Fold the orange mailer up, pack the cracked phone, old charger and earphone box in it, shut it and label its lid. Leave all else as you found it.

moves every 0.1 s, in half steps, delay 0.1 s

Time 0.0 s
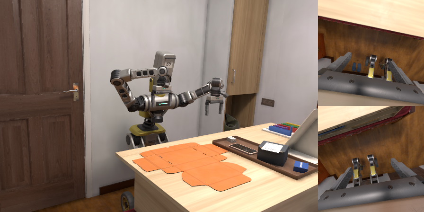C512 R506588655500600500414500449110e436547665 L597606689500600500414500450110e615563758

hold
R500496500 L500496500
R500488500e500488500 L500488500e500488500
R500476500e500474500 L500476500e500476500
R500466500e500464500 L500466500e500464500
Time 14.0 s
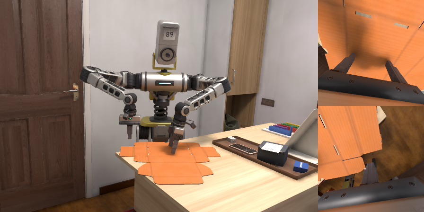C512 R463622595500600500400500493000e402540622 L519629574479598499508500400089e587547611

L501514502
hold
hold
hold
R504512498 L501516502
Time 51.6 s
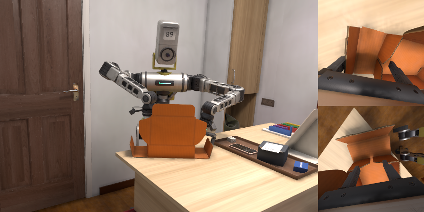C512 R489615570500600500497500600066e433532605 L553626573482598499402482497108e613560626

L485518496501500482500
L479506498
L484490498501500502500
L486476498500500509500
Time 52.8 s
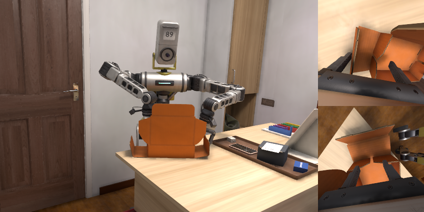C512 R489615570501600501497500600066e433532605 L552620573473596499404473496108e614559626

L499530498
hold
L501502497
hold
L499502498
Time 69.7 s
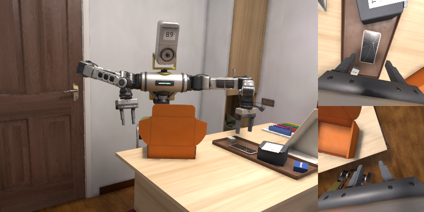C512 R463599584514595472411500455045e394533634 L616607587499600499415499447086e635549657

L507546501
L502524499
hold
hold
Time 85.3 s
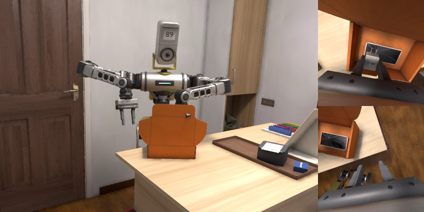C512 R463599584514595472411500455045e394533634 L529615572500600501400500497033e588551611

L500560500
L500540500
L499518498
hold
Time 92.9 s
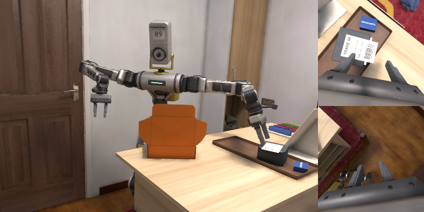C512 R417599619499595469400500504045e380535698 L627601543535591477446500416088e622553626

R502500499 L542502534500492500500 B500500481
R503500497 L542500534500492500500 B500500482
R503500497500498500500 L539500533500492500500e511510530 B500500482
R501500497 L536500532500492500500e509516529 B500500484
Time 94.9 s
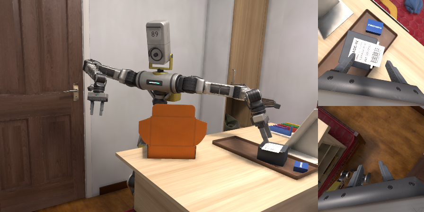C512 R410599629496595469401500514045e382533710 L632601547535591479449500414088e621558630

L502500499
L515500493
L532500483
L557500470
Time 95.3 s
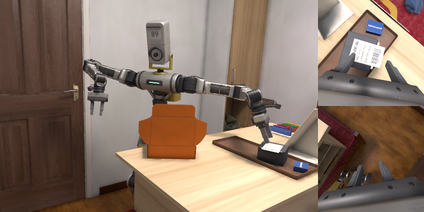C512 R410599629496595469401500514045e382533710 L633601547535591479449500414088e621558630

L578500459
L589500454
L591502453
L578516459
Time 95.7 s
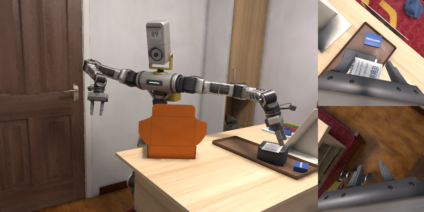C512 R410599629496595469401500514045e382533710 L648601539535591479449500414088e618555621

L560532469
L538534481
L518530492
L505520498499500498500
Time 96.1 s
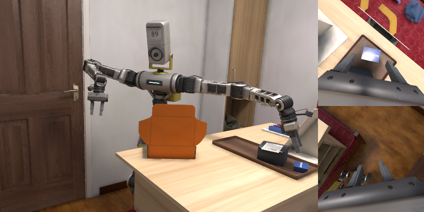C512 R410599629496595469401500514045e382533710 L662608532535591479449500414088e609553607

hold
hold
hold
L497526499
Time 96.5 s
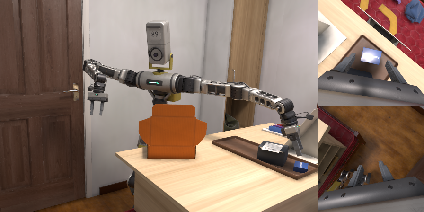C512 R410599629496595469401500514045e382533710 L662610532536591479449500414088e609553607

L494552496500502500500
L496558495
L497552499
L498542501
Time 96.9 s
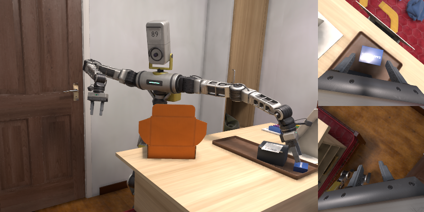C512 R410599629496595469401500514045e382533710 L661620531535591479448500415088e607555604

L500534500
L499520498
L500508500
L500502500
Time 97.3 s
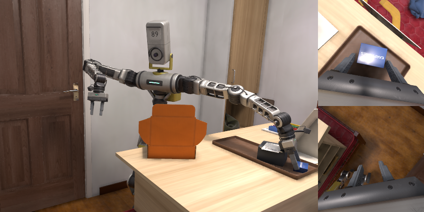C512 R410599629496595469401500514045e382533710 L661626531535591479448500415088e606557602

hold
hold
L500500500500500500497
hold
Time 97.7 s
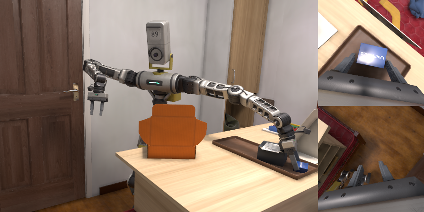C512 R410599629496595469401500514045e382533710 L661626531535591479448500415088e605557602

L500500500500500500497
hold
L500500500500500500497
hold
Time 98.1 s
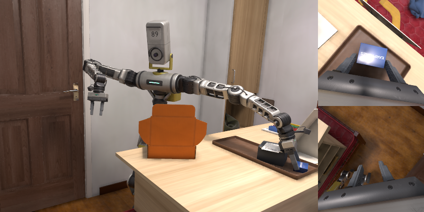C512 R410599629496595469401500514045e382533710 L661626531535591479448500415083e605557602

L500500500500500500497
hold
L500500500500500500497
hold
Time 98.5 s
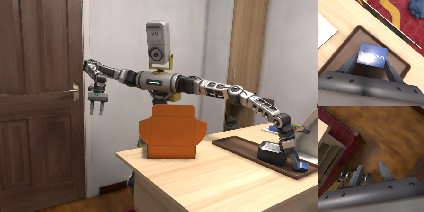C512 R410599629496595469401500514045e382533710 L661626531535591478448500415075e605557602

L500500500500500500497
hold
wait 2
L500488500
L500474500
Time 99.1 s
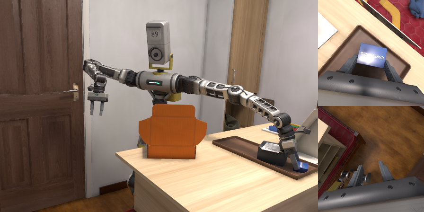C512 R410599629496595469401500514045e382533710 L661625531535591479448500415074e606557603

L500452500
L498434501
L495418502
L489416505
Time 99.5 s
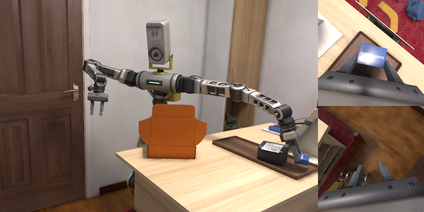C512 R410599629495595469401500514045e382533710 L661612531535591478448500415074e610553607

L472432515
L451456527e532514556
L431478537e532526567
L416494547
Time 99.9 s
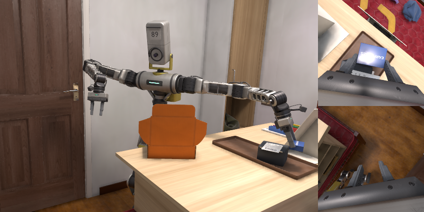C512 R410599629495595469401500514045e382534710 L651600536536591478448500415074e617556619

L409504547
L416508547
L434506534
L457506521e504508514
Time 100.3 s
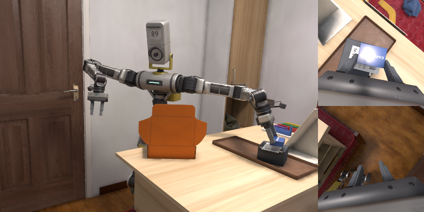C512 R410599629496595469401500514045e382533710 L634601546536590478448500415074e620559629

L476504511
hold
hold
hold
hold
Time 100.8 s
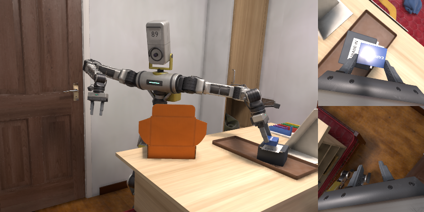C512 R410599629496595469401500514045e382533710 L632601547536591478448500415074e621559630

L497502499 B500500501
R501500497 L497500497 B500500502
R503500497 L496500495500502500500 B500500504
R503500497500498500500 L495500494 B500500506
R503500497 L492500493 B500500507
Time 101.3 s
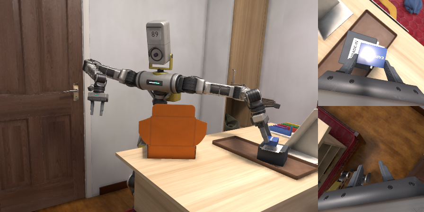C512 R411599628496595469401500514045e382533709 L632601547536591478448500415074e621559630

R502500495 L487500490500502500500 B500500509
R504500494500498500500 L484500488500504500500 B500500510
R505500496 L483500486500504500500 B500500512
R503500497 L481500482500504500500 B500500513
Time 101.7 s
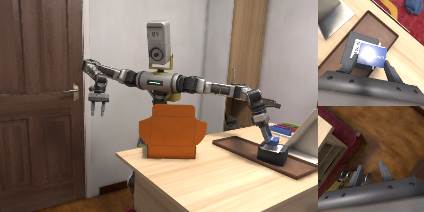C512 R414599624497595469400500509045e381533703 L633601548536591479449500414074e622558632

R502500495 L478500479500504500500 B500500515
R502500495500498500500 L474500477500506500500 B500500516
R503500497 L471500474500506500500 B500500517
R503500497 L468500473500506500500 B500500518
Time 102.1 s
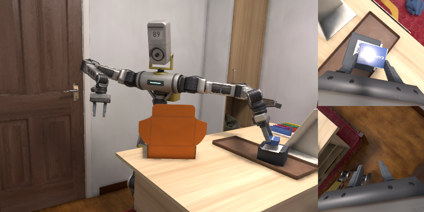C512 R417599619499595469400500503045e381533695 L635601549536591479450500414074e624557632

R503500497 L465500470500508500500 B500500519
R503500497500498500500 L464500468500508500500 B500500520
R503500497 L460498465498508501500 B500500521
R503500497 L459498463498508501500 B500500522
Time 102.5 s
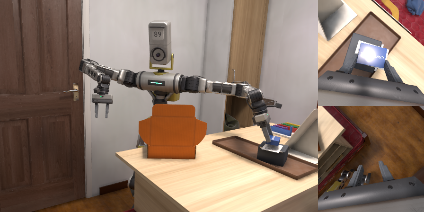C512 R422599613501595469400500497045e381532687 L635601550536591479450500413074e625555633

L457500462500508500500 B500500523
R502500499 L456500461500508500500 B500500523
R502502499 L453500460500510500500 B500500524
R502500499500498500500 L453500460500510500500 B500500524
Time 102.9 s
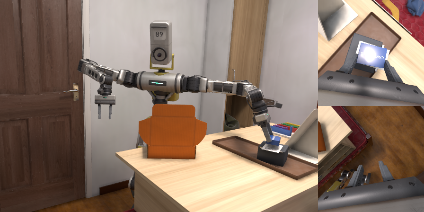C512 R428599607503595469401500490045e382532677 L636601550536591479451500413074e626552633

R502500499 L453500458500510500500 B500500524
L452498456500510500500 B500500524
L450498457500510500500 B500500525
L451500458500510500500e478488461 B500500525
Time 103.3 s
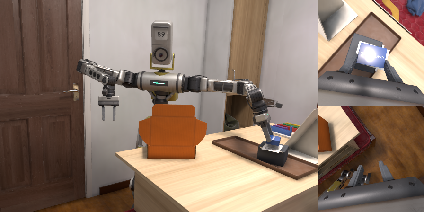C512 R434599602505595469402500482045e383532670 L636601550536591479450500413074e626551633

L450500457500510500500e478484461 B500500524
L451498454498510501500e478484460 B500500524
L450500457500510500500 B500500523
L453500458500510500500 B500500523
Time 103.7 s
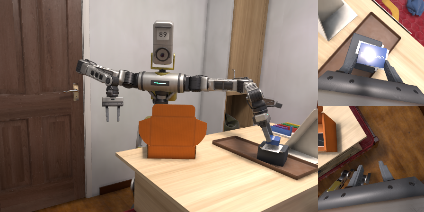C512 R442599596508595470403500474045e386532658 L635601550536591479450500413074e626548633

R498500501 L453500458500510500500 B500500522
L453500460500510500500 B500500522
R498500501500502500500 L454500461500510500500 B500500521
R498500501 L457500462500508500500 B500500520
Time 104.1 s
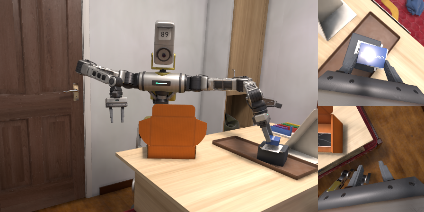C512 R447599592510595470405500469045e387532653 L635601549536591479450500414074e625547632

R496500502 L457498462498508501500 B500500519
R496500502 L458498464498508501500 B500500518
R497500503 L461500467500508500500 B500500516
R497500503500502500500 L464500468500508500500 B500500515
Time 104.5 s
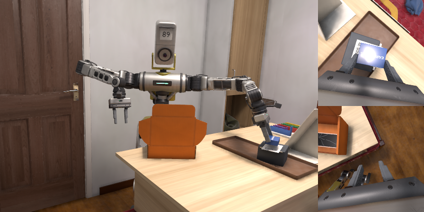C512 R453599589511595471407500464045e389532646 L634601549536591479449500414074e624546632

R495500502 L465500470500508500500 B500500514
L468500473500506500500 B500500513
R496500502 L472500475500506500500 B500500511
R495500502500502500500 L475498478500506500500 B500500510
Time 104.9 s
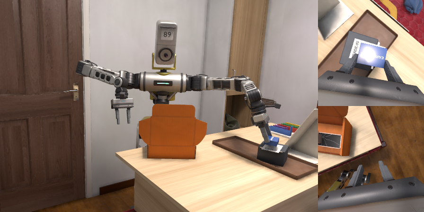C512 R457599587512595471408500460045e391533641 L632601547535591479448500414074e621546631

R495500502 L478498481500504500500 B500500508
R495500502 L479500483500504500500 B500500506
R495500502500502500500 L482500484500504500500 B500500505
R495500502 L485500487
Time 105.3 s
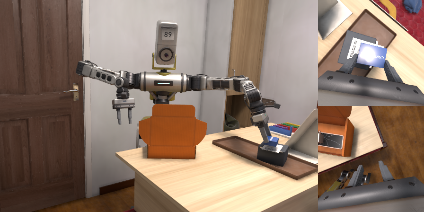C512 R458599586512595471409500459045e391533640 L630601546535591478447500415074e619546629

R495500502 L490500491500502500500 B500500502
R495500502 L490500493
R495500502500502500500
L496500495
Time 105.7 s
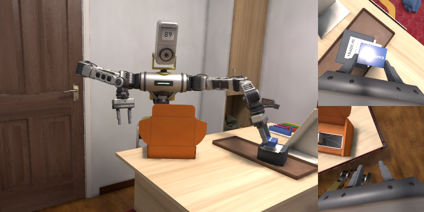C512 R458599586512595471409500459045e391534640 L629601545535591478447500416074e619546629

hold
R500500500
hold
hold
L484500509500508500500
